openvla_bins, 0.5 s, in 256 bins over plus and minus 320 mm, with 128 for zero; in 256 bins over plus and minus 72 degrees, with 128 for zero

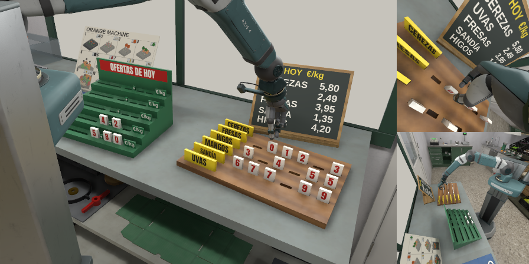R 240 8 977, -3 98 21, 60 -15 78, 11, tips 15 28 124, 15 65 126, 7 43 74. Base. Camera 567, 2 -87 -49

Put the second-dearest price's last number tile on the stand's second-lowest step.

128 140 134 128 128 128 29 128 128 128 128 128 128 128 128 128 128 128 128
